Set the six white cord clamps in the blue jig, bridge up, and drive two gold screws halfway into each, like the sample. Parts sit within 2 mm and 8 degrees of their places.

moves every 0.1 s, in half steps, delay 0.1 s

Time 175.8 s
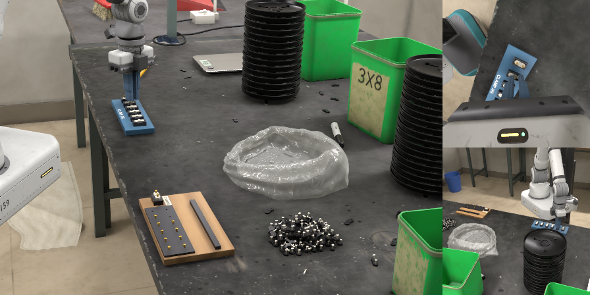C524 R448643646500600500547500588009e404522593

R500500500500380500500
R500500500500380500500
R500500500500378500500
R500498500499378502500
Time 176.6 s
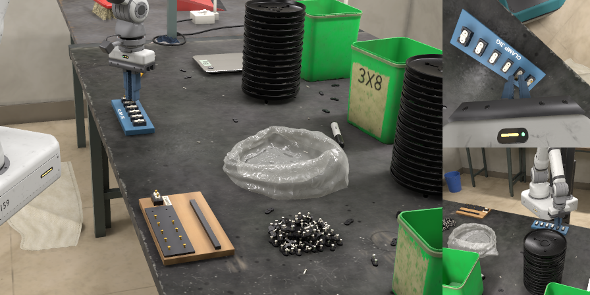C524 R448643646500600500404500529009e404522593

R500500500502378501500
R498500499502380501500
R500500500500380500500
R500500500500380500500
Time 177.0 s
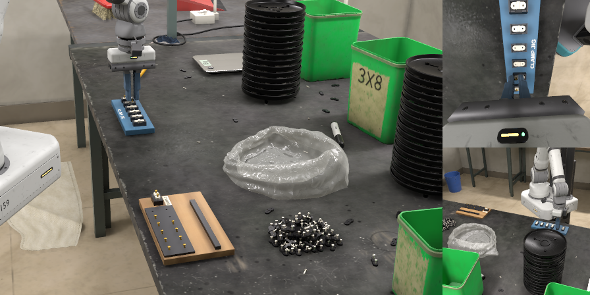C524 R448643646500600500417500445009e404522593

R500500500500380500500
R501500498500378500500
R500500500500378500500
R500500500500380500500
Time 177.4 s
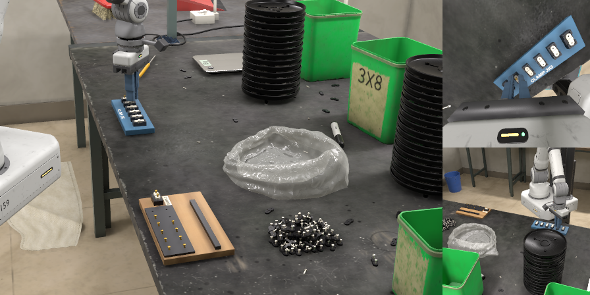C524 R448643646500600500490500400009e404522593

R500500500500386500500
R500500500500416500500
R500500500502452501491
R500500500502480501500
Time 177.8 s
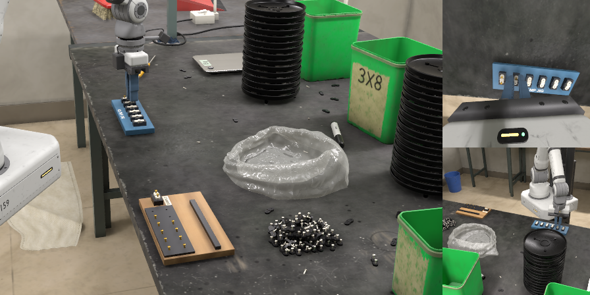C524 R448643646501600500557500418009e404522593

hold
hold
hold
hold
R500502500
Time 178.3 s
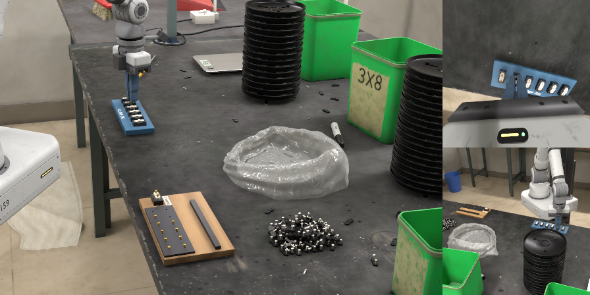C524 R448643646500600501561500421004e404522593

R500504500498508499500
R500504500498546499500
R500504500500588500500
R500504500500610500500
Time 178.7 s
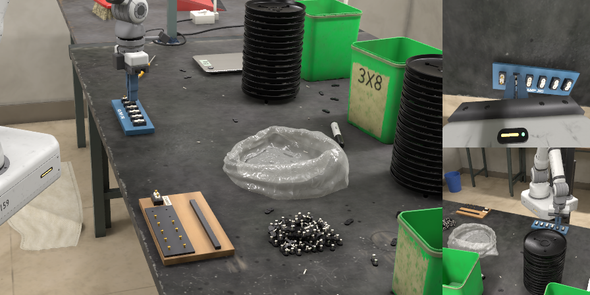C524 R448643646500600500533500406004e404522593

R500504500500616500500
R500504500500616500500
R500504500500616500500
R500504500500616500500
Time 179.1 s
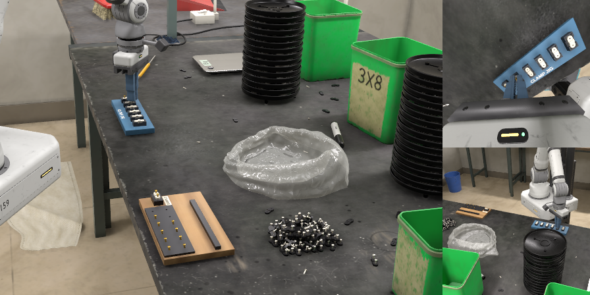C524 R448643646500600500452500412004e404522593

R500504500500614500500
R500504500500614500500
R500504500500616500500
R500504500500616500500
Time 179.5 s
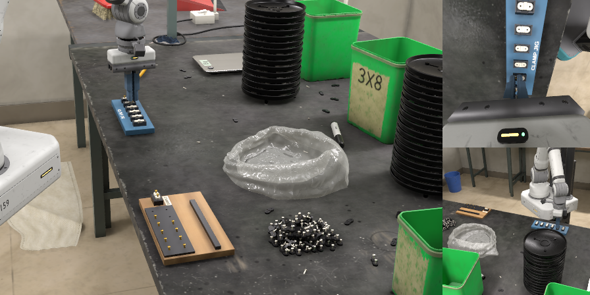C524 R448643646500600501403500476004e404522593

R500504500500616500500
R500504500500616500500
R500504500500616500500
R500504500499616502500
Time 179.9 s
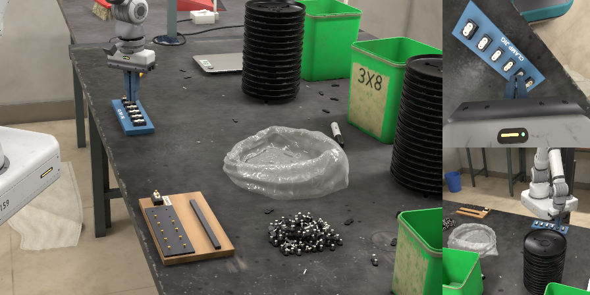C524 R448643646500600501417500556004e404522593

R500504500499616502500
R500504500500616500500
R500504500498616499500
R500504500498614499500
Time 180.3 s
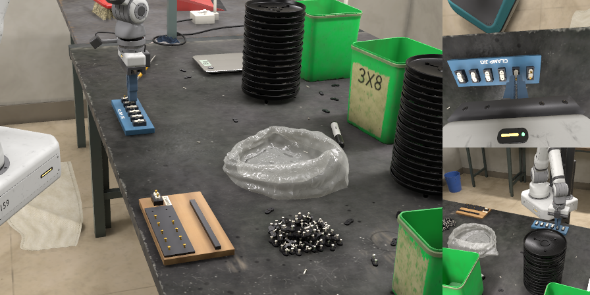C524 R448643646500600500486500599004e404522593

R500504500500614500500
R500504500501616498500
R500504500500616500500
R500504500500616500500
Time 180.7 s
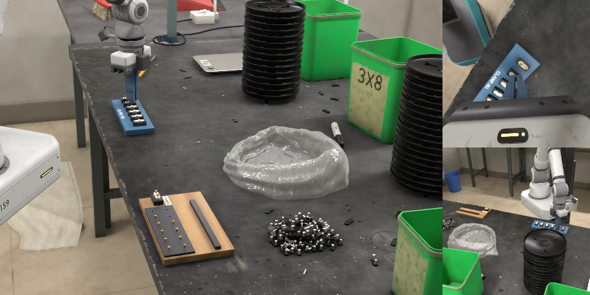C524 R448644646500600500564500577004e404522593

R500504500500616500500
R500504500498616499500
R500504500498616499500
R500504500500616500500
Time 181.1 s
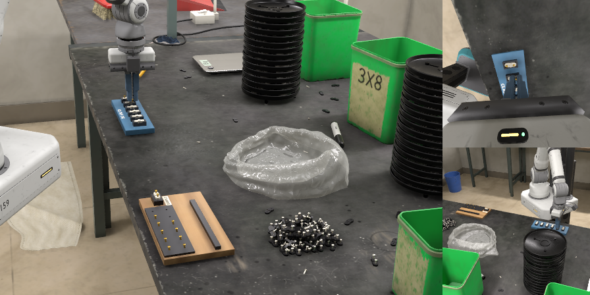C524 R448644646500600500600500504004e404522593

R500504500500608500500
R500504500500570500500
hold
hold
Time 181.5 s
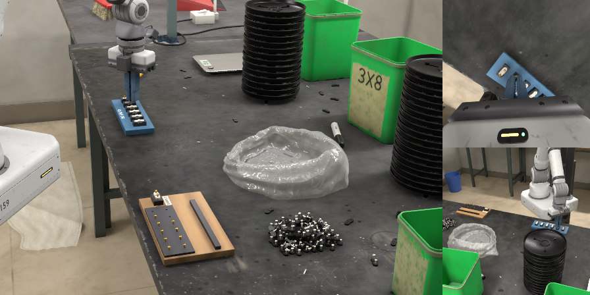C524 R448644646500600500589500455004e405522593

hold
R500502500
R500500500500500500510
R500500500500500500506
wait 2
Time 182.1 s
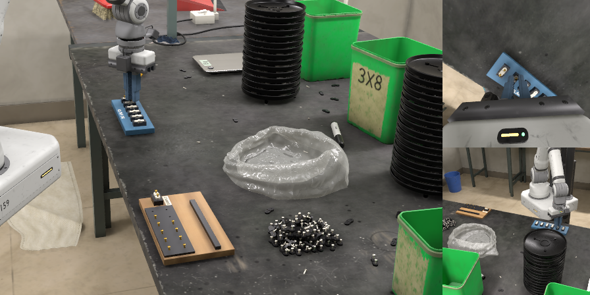C524 R448644646500600500589500455010e404522593

R500500500500494500500
R500500500500452500500
R500498500500406500500
R500498500500384500500
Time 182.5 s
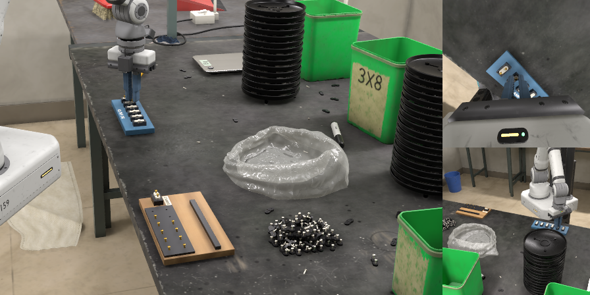C524 R448644646500600500599500487010e404522593

R500498500500380500500
R500500500500380500500
R500500500502380501500
R500500500500380503500
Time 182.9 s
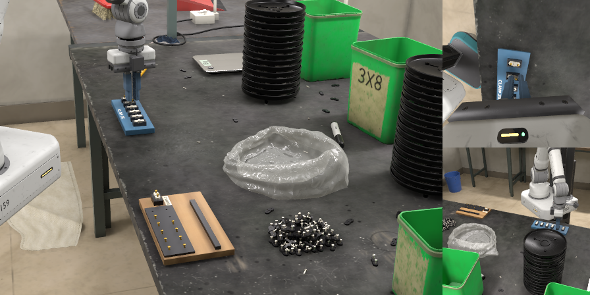C524 R448643646500600500573500568010e404522593

R500500500500378500500
R500500500500378500500
R498500499500380500500
R500500500500380500500
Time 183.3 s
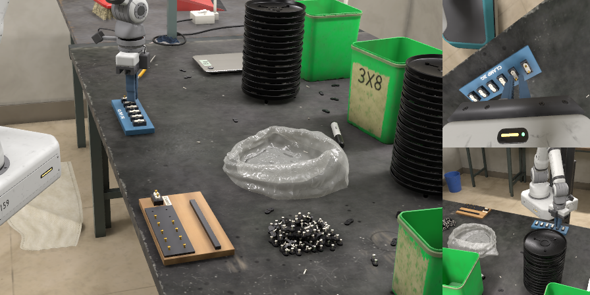C524 R448643646500600500494500600010e404522593

R500500500500380500500
R500498500499380502500
R500500500499378502500
R500500500500378500500
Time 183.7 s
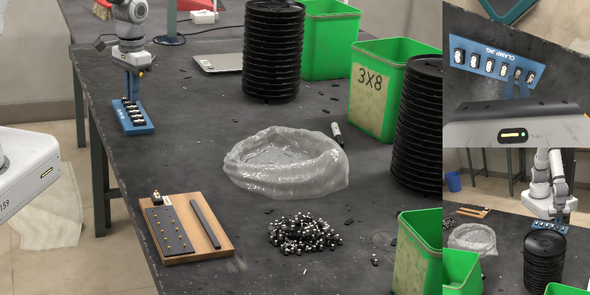C524 R448643646500600500419500559010e404522593

R500500500502380501500
R500498500502380501500
R500500500500380500500
R500500500500380500500
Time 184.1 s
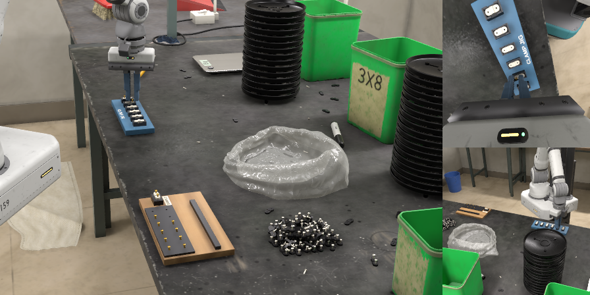C524 R448643646500600500403500475010e404522593

R500500500500378500500
R500500500500378500500
R498500499500380500500
R500500500500380500500
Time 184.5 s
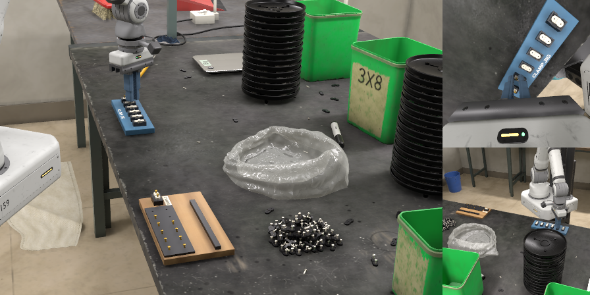C524 R448643646500600500458500409010e404522593

R500500500500380500500
R500500500502380501500
R500500500502386501500
R500500500500416500500
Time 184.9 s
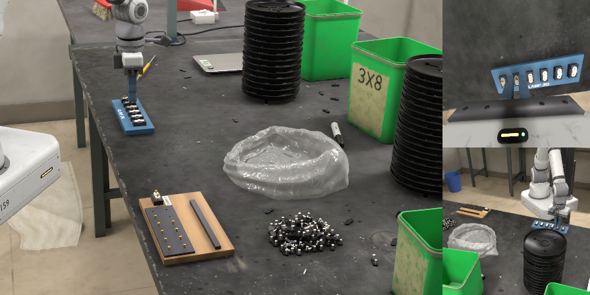C524 R448644646500600500542500409010e404522593

R500500500500452500490
R500500500500480500500
hold
hold
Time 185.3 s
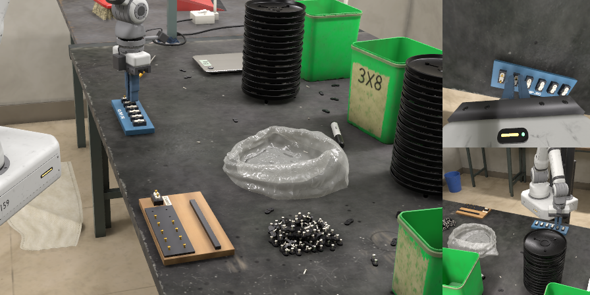C524 R448644646500600500561500421004e404522593

hold
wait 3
R500502500
R500504500500508500500
R500504500500546500500
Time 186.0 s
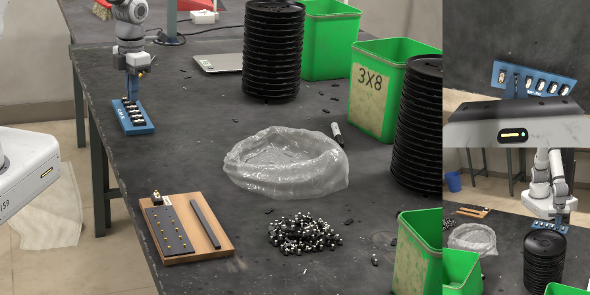C524 R448644646500600500559500419003e404522593

R500504500500588500500
R500504500500610500500
R500504500500614500500
R500504500500616500500
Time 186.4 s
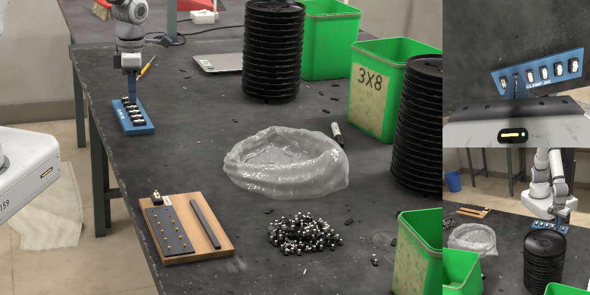C524 R448644646500600500492500400003e404522593

R500504500498616499500
R500504500498616499500
R500506500500616500500
R500506500500616500500
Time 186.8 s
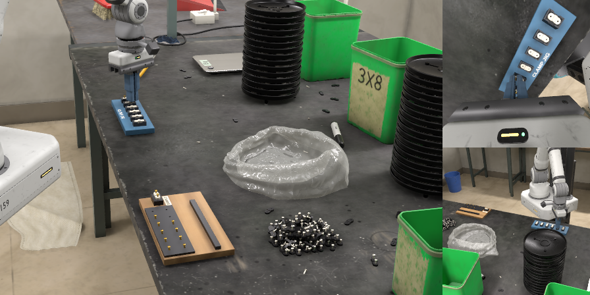C524 R448644646500600500421500439003e404522593

R500506500500616500500
R500504500500616500500
R500504500500616500500
R500504500500616500500
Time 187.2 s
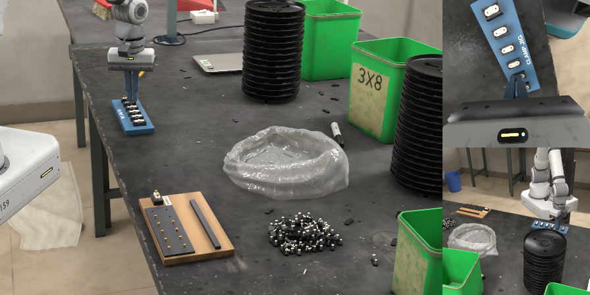C524 R448644646500600500402500518003e404522593

R500504500500614500500
R500506500500614500500
R500506500500616500500
R500504500500616500500
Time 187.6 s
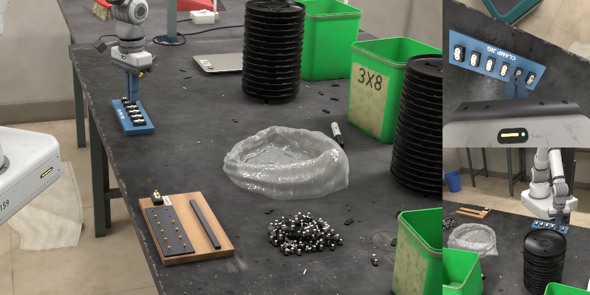C524 R448644646500600500447500585003e404522593

R500504500500616500500
R500504500500616500500
R500504500500616500500
R500504500500616500500
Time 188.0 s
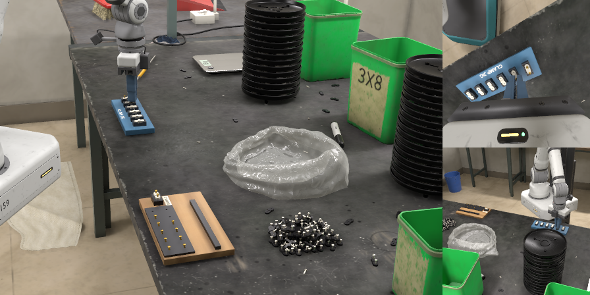C524 R448644646500600500527500596003e404522593

R500506500500616500500
R500506500500616500500
R500506500500616500500
R500504500500616500500
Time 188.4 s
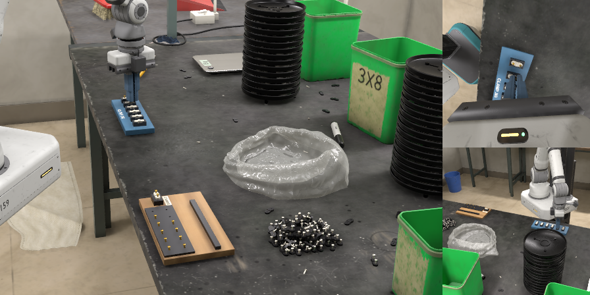C524 R448644646500600501590500544003e404522593

R500504500500616500500
R500504500500616500500
R500504500500608500500
R500504500499570502500
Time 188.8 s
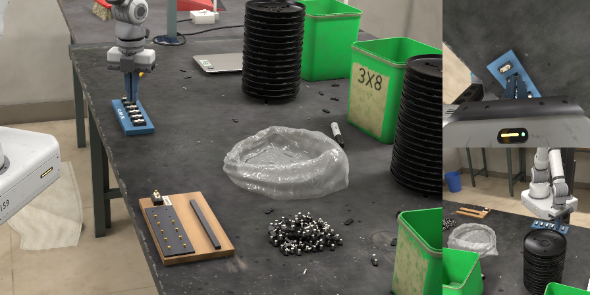C524 R448644646500600501594500465003e404522593

hold
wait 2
R500502500
R500500500500502500510
R500500500500502500506
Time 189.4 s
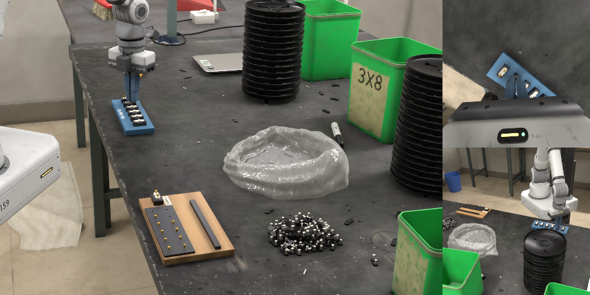C524 R448644646500600500589500455003e405522593

hold
hold
R500500500500492500500
R500498500500450500500
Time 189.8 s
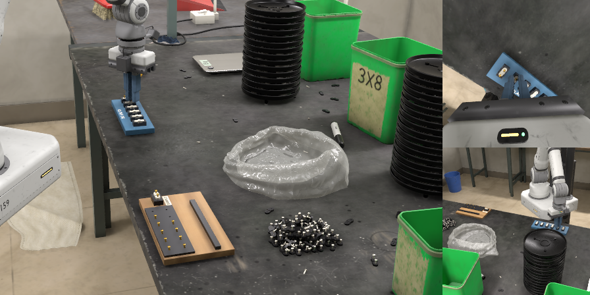C524 R448644646500600500589500454009e405522593

R500498500500406500500
R500498500500384500500
R500498500500380500500
R500500500502380501500
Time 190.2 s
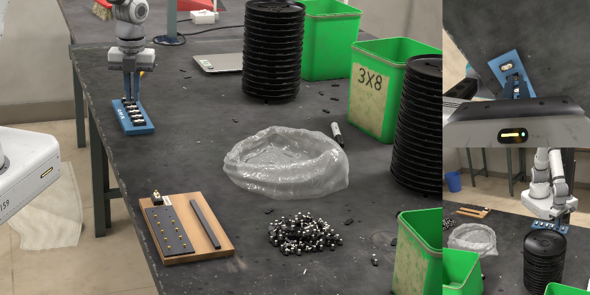C524 R448644646500600500598500520009e404522593

R500500500502380501500
R500500500500378500500
R500500500500378500500
R498500499500380500500
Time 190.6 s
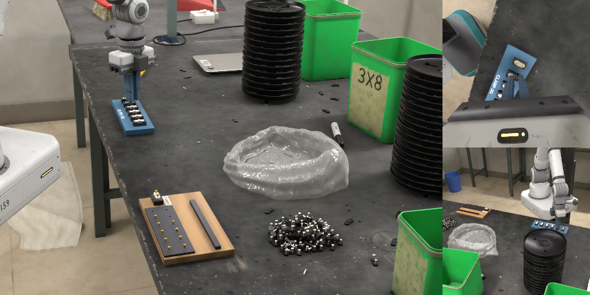C524 R448643646500600500547500588009e404522593

R500500500500380500500
R500500500500380500500
R500500500499380502500
R500500500499378502500
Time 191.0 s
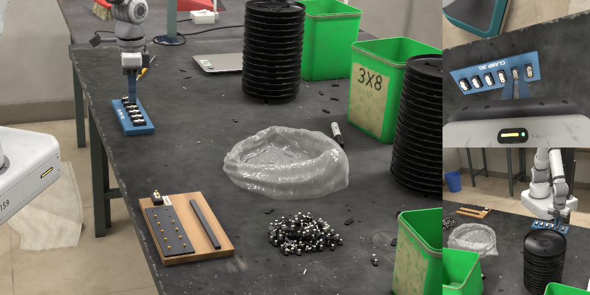C524 R448644646501600500462500593009e404522593

R500500500500378500500
R500500500502380501500
R500498500500380500500
R500498500500380500500
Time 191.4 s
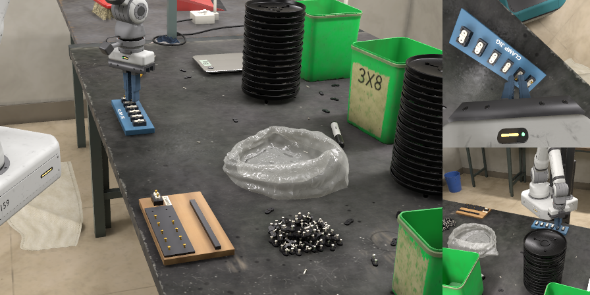C524 R448644646500600500404500529009e404522593

R500500500500378500500
R500500500500378500500
R500500500500380500500
R498500499500380500500
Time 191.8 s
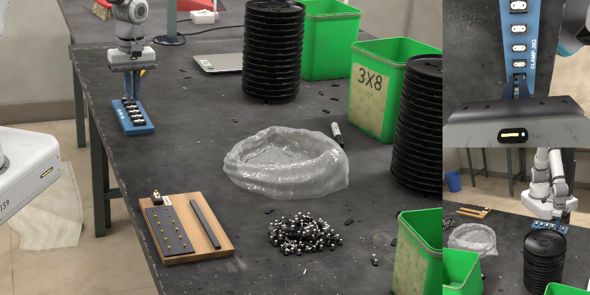C524 R448644646500600500417500444009e404522593

R500500500500380500500
R500500500500380500500
R500500500499378502500
R500500500499378502500
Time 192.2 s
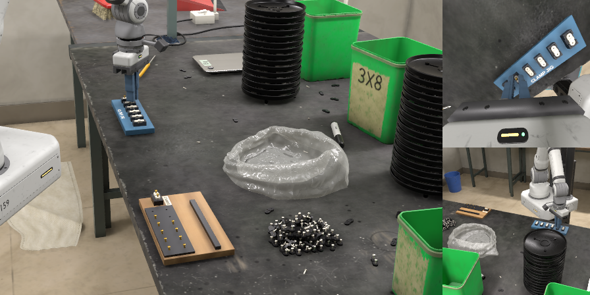C524 R448644646500600500490500401009e404522593

R500500500502386501500
R500500500502418501500
R501500498500454500491
R500502500500480500500
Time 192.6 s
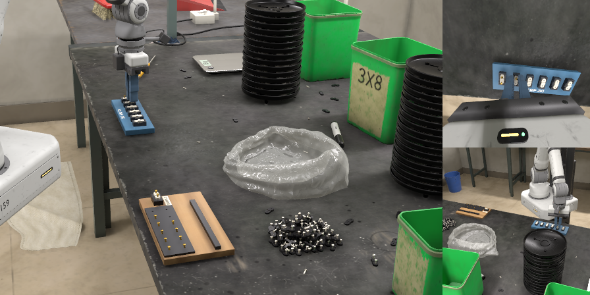C524 R448644646500600500556500417009e405522593

hold
hold
hold
hold
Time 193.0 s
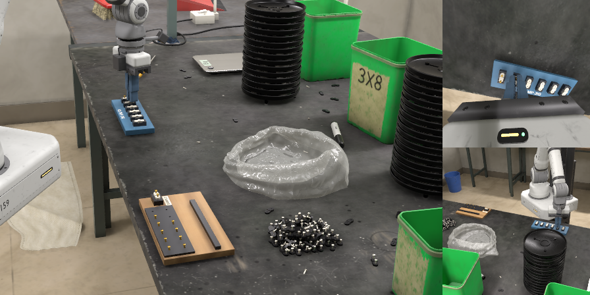C524 R448644646500600500560500420003e405522593

hold
R500502500
R500504500500506500500
R500504500500546500500
R500506500500588500500
R500506500500610500500
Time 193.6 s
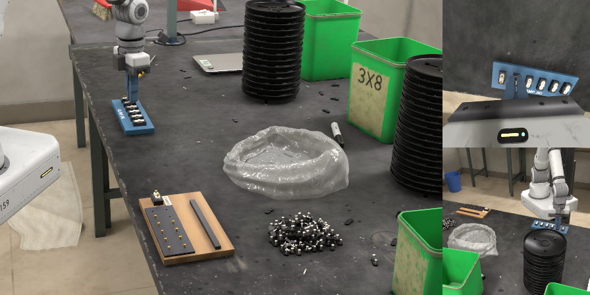C524 R448644646500600500542500409003e405522593

R500506500498616499500
R500506500498616499500
R500504500500616500500
R500504500500616500500
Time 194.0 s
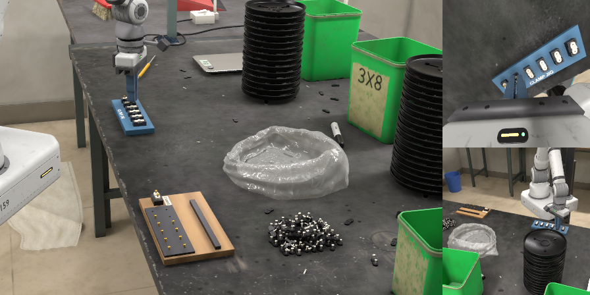C524 R448644646500600500462500408004e405522593

R500506500500616500500
R500506500500616500500
R500506500500616500500
R500506500498616499500
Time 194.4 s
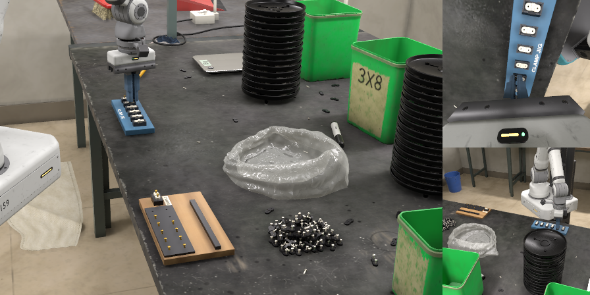C524 R448644645500600501406500467004e405522593

R500506500500616500500
R500506500500614500500
R500504500500614500500
R500506500500616500500
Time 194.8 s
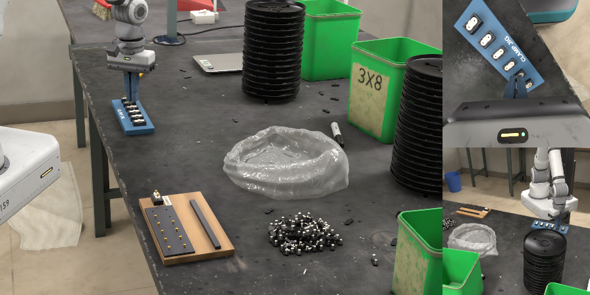C524 R448644645500600500412500547004e404522593

R500506500500616500500
R500506500500616500500
R500506500500616500500
R500506500500616500500
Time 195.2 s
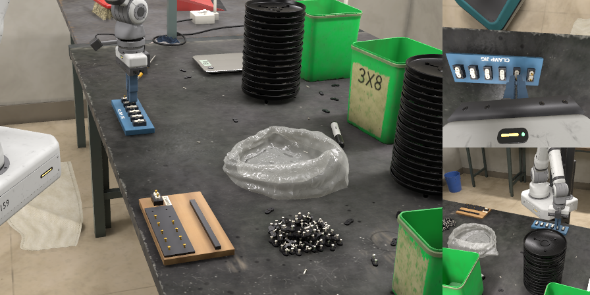C524 R448644646500600500476500597004e404522593

R500504500500616500500
R500504500500616500500
R500506500500616500500
R500506500500616500500
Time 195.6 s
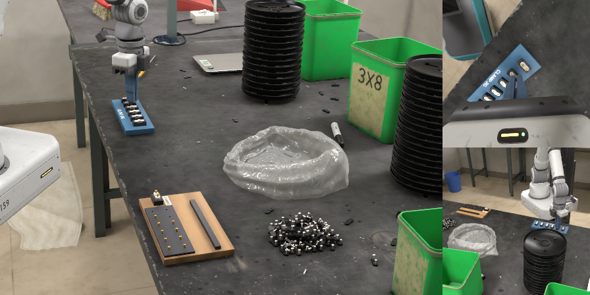C524 R448644646500600500556500583004e405522593

R500506500500616500500
R500504500500616500500
R500504500500616500500
R500504500500616500500
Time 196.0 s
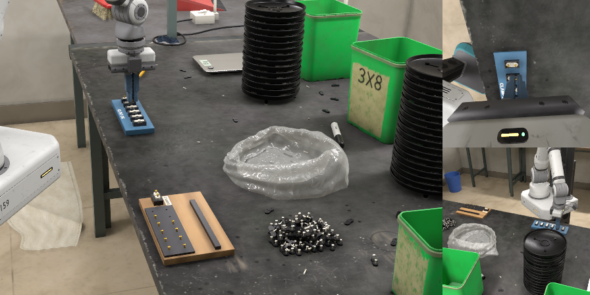C524 R448644646500600500599500514004e405522593

R500504500500608500500
R500504500500568500500
R500504500500526500500
hold
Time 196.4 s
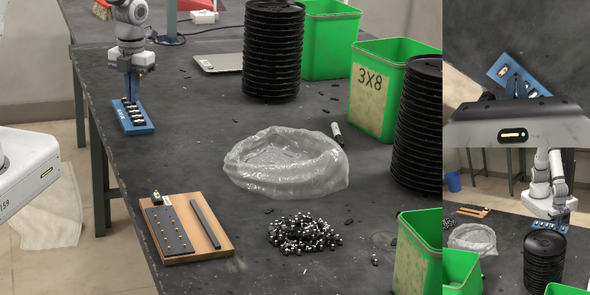C524 R448644646500600501590500455004e405522593

hold
R500502500500502500510
R500500500500502500508
hold
